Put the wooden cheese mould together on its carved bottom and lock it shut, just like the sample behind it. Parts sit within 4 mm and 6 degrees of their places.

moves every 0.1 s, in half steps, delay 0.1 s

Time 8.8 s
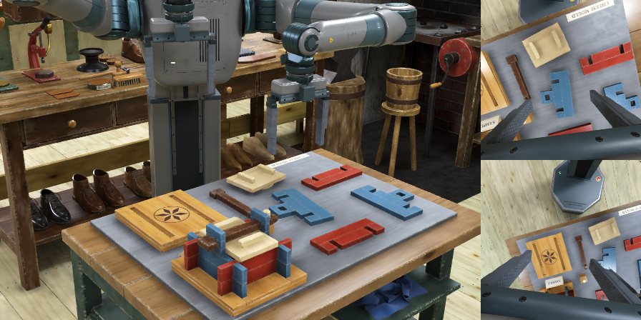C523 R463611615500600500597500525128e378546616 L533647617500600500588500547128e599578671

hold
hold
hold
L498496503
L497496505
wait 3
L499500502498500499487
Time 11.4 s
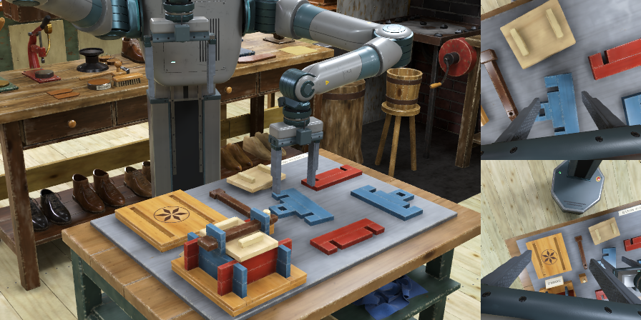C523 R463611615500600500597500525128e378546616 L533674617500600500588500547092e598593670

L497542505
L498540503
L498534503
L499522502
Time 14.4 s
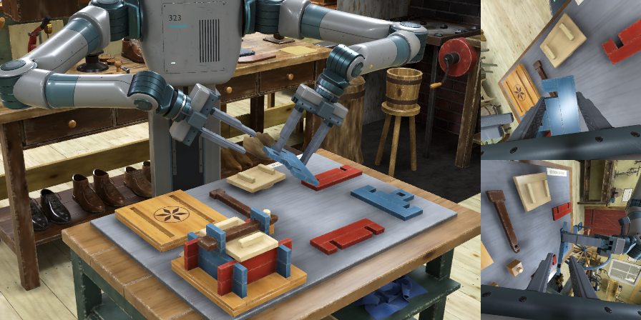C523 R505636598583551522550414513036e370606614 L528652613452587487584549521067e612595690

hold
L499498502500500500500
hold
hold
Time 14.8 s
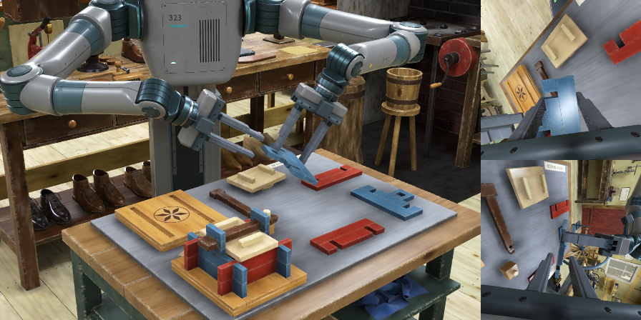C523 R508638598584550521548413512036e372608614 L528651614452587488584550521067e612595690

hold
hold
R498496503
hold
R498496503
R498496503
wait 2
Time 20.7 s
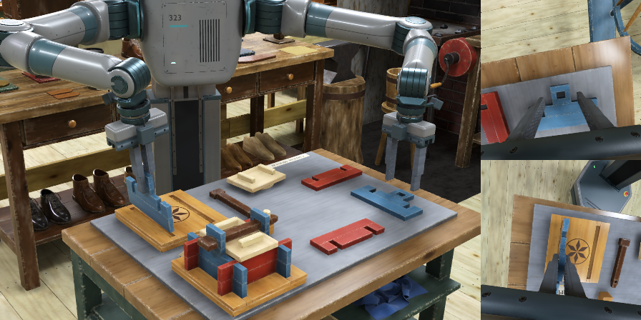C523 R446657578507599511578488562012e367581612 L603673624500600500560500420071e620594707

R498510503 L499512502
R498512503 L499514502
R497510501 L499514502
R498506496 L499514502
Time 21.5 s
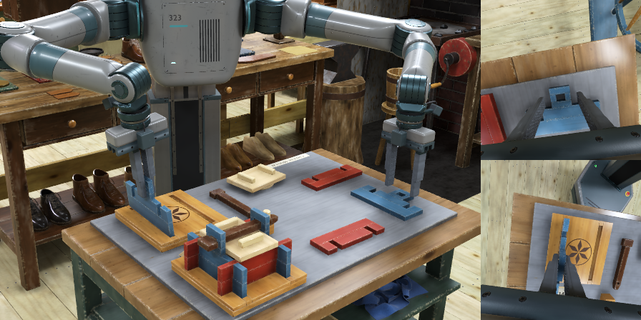C523 R446659577507599510577488562012e367582612 L603678624500600500560500420071e620596707

R504506505492500507500 L499512502
R503506506490500508500 L497514501
R503508506490500508500 L497514501
R502506508490500506500 L497514501e496502491
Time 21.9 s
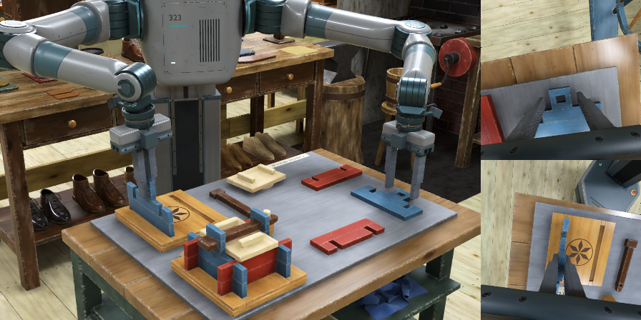C523 R446660578504600507578493563012e369582612 L603680624500600500560500420071e620597706

R500506507488500505500 L498512503
R500504507 L498508503
hold
hold
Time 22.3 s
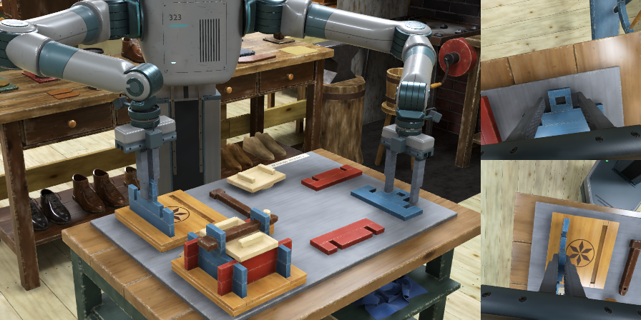C523 R447661579500600501578499563012e369581612 L603682624500600500560500420071e619597706

hold
hold
R498498503500500500524 L497498501500500500460
L499498502500500500460
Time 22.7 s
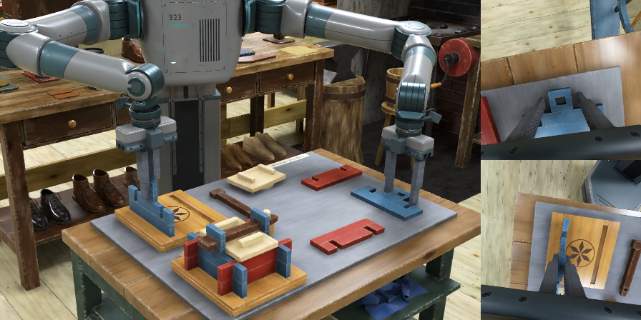C523 R447662579500600500578500563014e369581612 L603682624500600500560500420066e619597706

L499498502500500500460
L499498502500500500490
L499498502500500500490
L497498501500500500490
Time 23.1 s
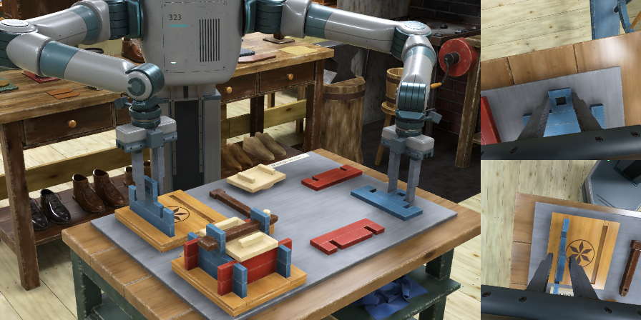C523 R447662579500600500578500563036e369581612 L603682624500600500560500420047e619597706

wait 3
R497498501
hold
hold
L499498502
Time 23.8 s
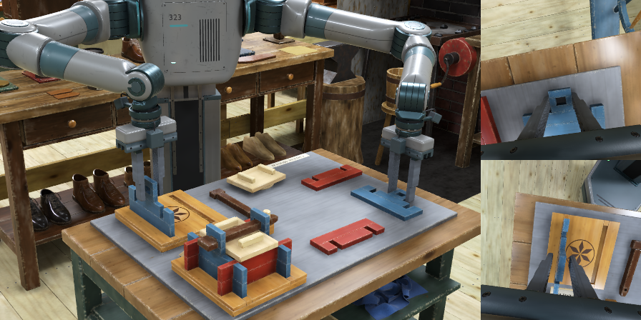C523 R447662579500600500578500563036e369581612 L603682624500600500560500420048e619597706

hold
hold
R499498502 L501498503
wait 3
R499480502 L497476501
R499456502e502472501 L491454499500496500500
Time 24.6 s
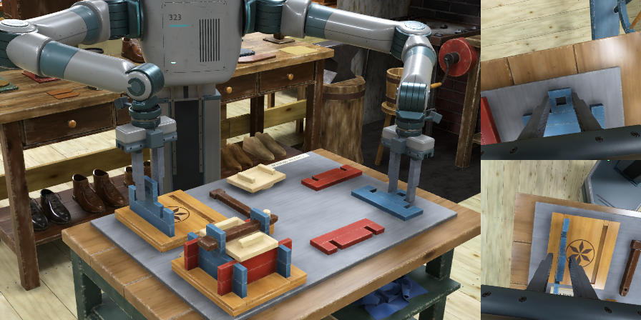C523 R447661579500600500578500563036e369581612 L603682624500600500560500420048e619597706

R501418503498502499500 L462426489503482506500
R506388506498508496500 L430410480507462511500
R537384519495522485500 L407416473514438520500
R574400536492538474500 L396432472521420524500e472486433
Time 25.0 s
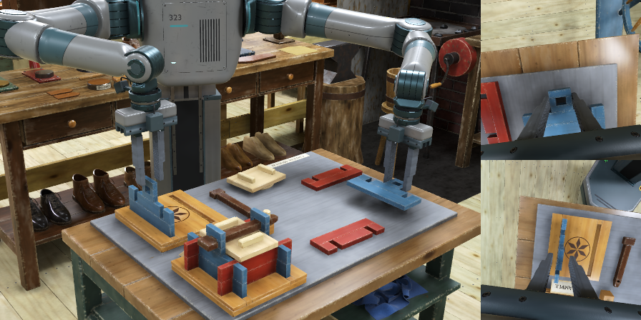C523 R448650579501600499579500561036e369576612 L597672622497600502568503427048e619595705

R609426555489554463500 L396450472528406528500e468492428
R631446565490562457500 L398460473533402526500
R642460571493566452500 L400462474539400525500
R645468573496566447500e527508490 L398464473542400522500
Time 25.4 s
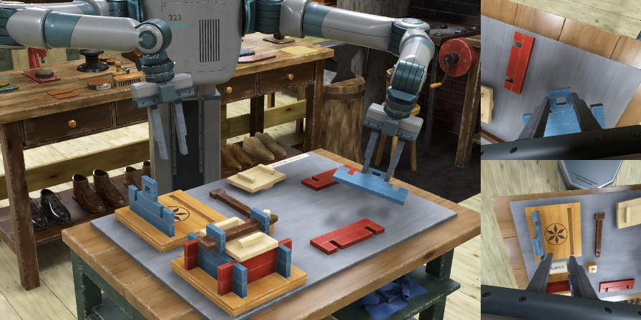C523 R464638586517598491592487538036e369570613 L582665618480597511592522469048e615593695

R647472574500566444500 L397464475548402521500
R647474574504564442500 L395464474553404517500
R647474577509562441500 L397462475558406515500
R647472574513560438500 L398462473562408513500e451504432
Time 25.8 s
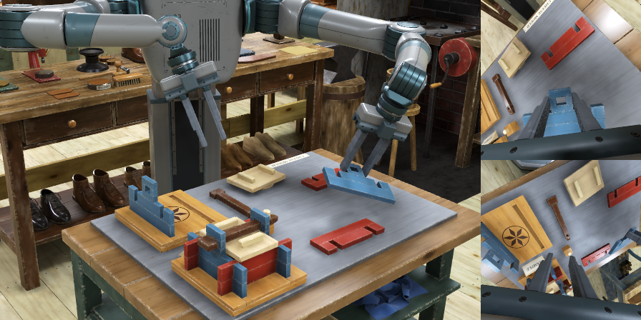C523 R486634597539590480592461506036e374572611 L567660613462590520591533525048e609594685

R647474574516556437500 L400460474566412511500e450500434
R647478570516552440500 L398458473568416510500
R644494559514538452500e610574483 L389452472568422507500
R635512542510526467500e620564489 L385446475564432505500
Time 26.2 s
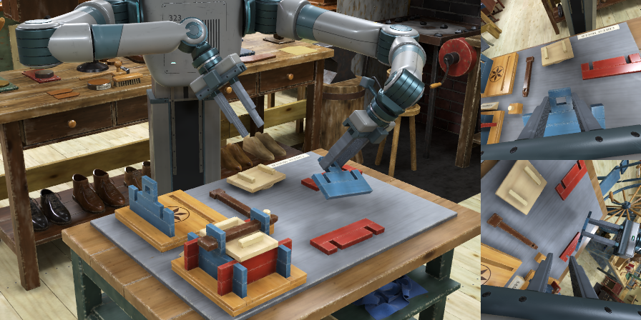C523 R509631607558576471573436477036e386580608 L551654609446579528566520573048e603594676

R608528521507514481500 L398446484547454502500
R575534507 L420450498
R539526500 L450464503512488500500
R517514498
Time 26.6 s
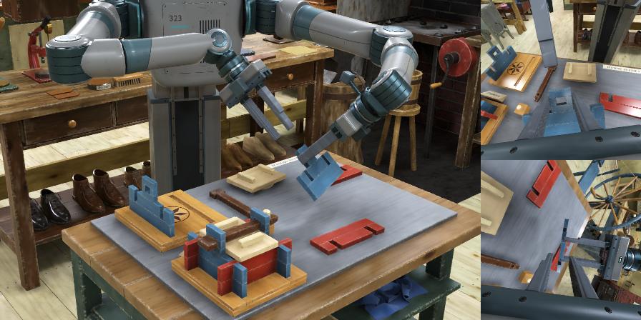C523 R526635611563571469564430469036e402588606 L537646606437571532546501589048e597593669

hold
hold
hold
hold
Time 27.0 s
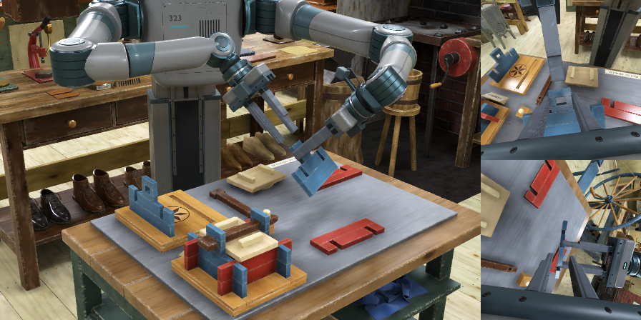C523 R527636610563571469563429469036e404590606 L535645607437571531544500590048e597592669

hold
hold
R496498502 L496496502
hold
L496496502
R496498502
L496498502
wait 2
R510512494
R524526486500500500497
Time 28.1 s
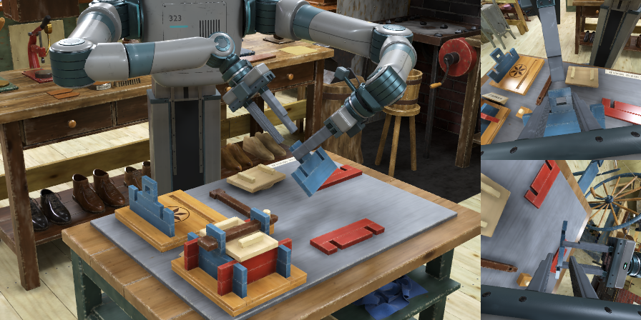C523 R527636610563571469563429469036e404590606 L534645607437571531544500590048e597592669

R541546478
R552556475500500500493
R548554477
R538542483
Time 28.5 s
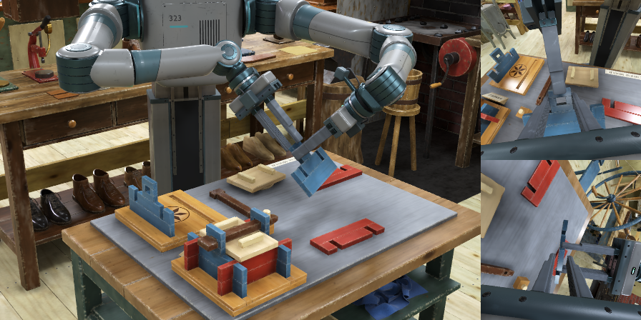C523 R531641608563571469564430468026e408594607 L534645607437571531544500590048e597592669

R522526490
hold
hold
R499500502498500499474
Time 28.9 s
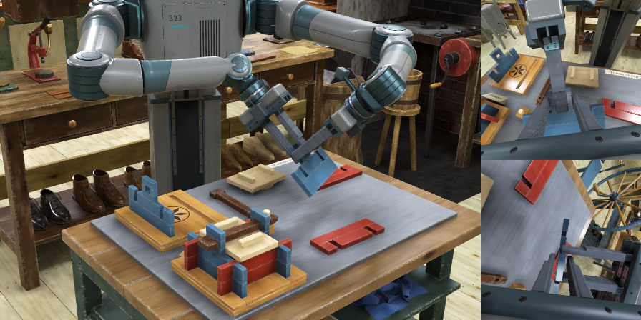C523 R537648605563571469564430468026e412598607 L534645607437571531544500590048e597592669

hold
hold
hold
hold
hold
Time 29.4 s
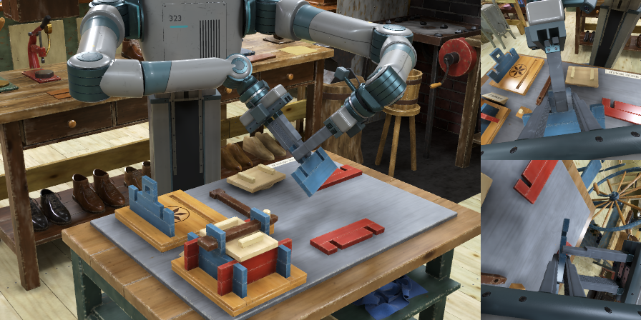C523 R538648605563571469563429469012e412598607 L534645607437571531544500590048e597592669

L496498502500500500520
hold
hold
R497496501
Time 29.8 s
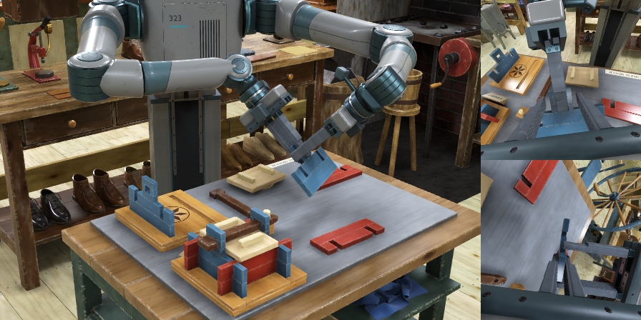C523 R538648605563571469564429469012e412598607 L534645607437571531544500590068e597592669

R487500502 L505490499
R471506502 L518474492
R440510500498490511500 L535470472491508499500
R403512492494474526500 L548480442478520499500
R374508486491456543500 L550500427460538497500
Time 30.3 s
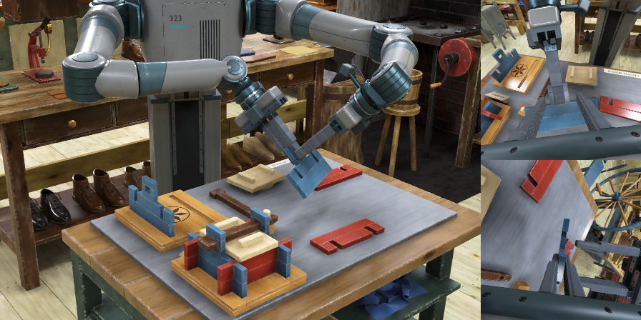C523 R533649605562572470566431471012e409599607 L538642604437571531546502589068e596591668

R356506481489442554500e422388494 L541518426445556496500e442486445
R349504481491432559500e427386502 L531532435435570492503
R349500481494424559500 L523538441432580490500
R348498483499420557500 L520542447433584488506
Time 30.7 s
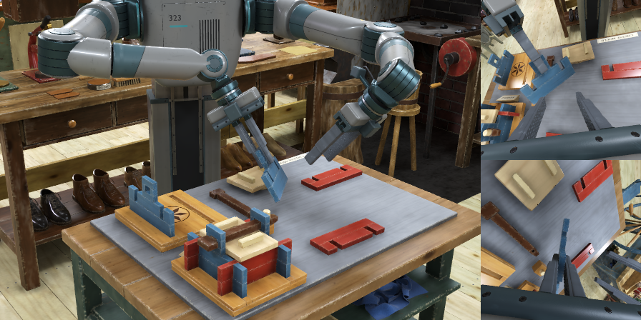C523 R515651602550584479585447493012e397584606 L544644594445579527565520574068e589589661

R348498483503418555500 L517544447436588486500
R348498483507416551500 L517544447442592485509e461496472
R348498483511414548500 L515544446445594484500
R355500483514424540500 L517542447448596481504
